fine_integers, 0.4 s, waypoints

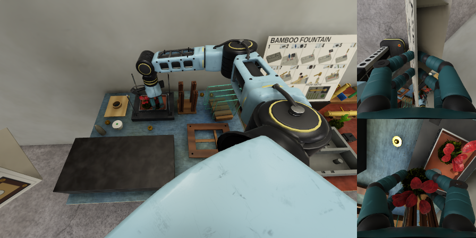R 507 -239 128, -1 0 -100, 96 -30 -1, 29, tips 19 -23 130, 19 23 130, -19 24 130, -19 -23 131. L 442 421 513, 0 0 -100, 100 0 0, 0, tips 19 4 130, 19 -10 130, -19 -9 130, -19 5 130. Base. Head -41 57. Camera 108 -44 641, 41 -36 -84, -65 -76 0
50701,-23933,12833,-25247,-18598,98,2915,1881,-2267,13024,1857,2268,13040,-1857,2384,13045,-1857,-2343,13053,44250,42094,51343,22242,22175,31,0,1857,412,12973,1857,-1022,12951,-1857,-873,12995,-1857,522,12976,0,0,0,-7105,9913

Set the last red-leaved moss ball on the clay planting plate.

54952,-28662,9744,-28410,-13508,-14,1444,1859,-1828,12916,1857,1474,12839,-1857,1412,12764,-1857,-1342,12766,44147,42030,51442,22242,22174,28,0,1857,-239,12666,1857,442,12181,-1857,1056,11898,-1857,-901,12217,-17,-28,4,-7087,9908
